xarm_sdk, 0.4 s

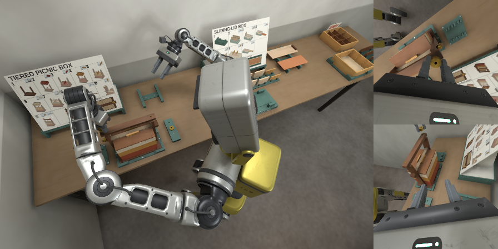R 484 -236 311, 21 79 -57, 97 -26 0, 45. L 544 121 289, 0 0 -100, 100 9 0, 25. Base. Camera 115 294 958, 17 -46 -87, -90 -44 6
right.set_servo_cartesian([483.9, -236.2, 311.1, 180.0, -55.1, 75.0])
right.set_gripper_position(346)
left.set_servo_cartesian([544.0, 120.7, 289.3, 179.8, -0.1, 95.5])
left.set_gripper_position(195)
base.move(0.0, 0.0, 0.0)

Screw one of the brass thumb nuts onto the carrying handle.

right.set_servo_cartesian([483.9, -236.1, 311.1, 179.9, -55.1, 75.0])
left.set_servo_cartesian([543.4, 120.5, 276.8, 179.8, -0.1, 95.4])
left.set_gripper_position(121)
base.move(-0.1, 0.0, 0.0)
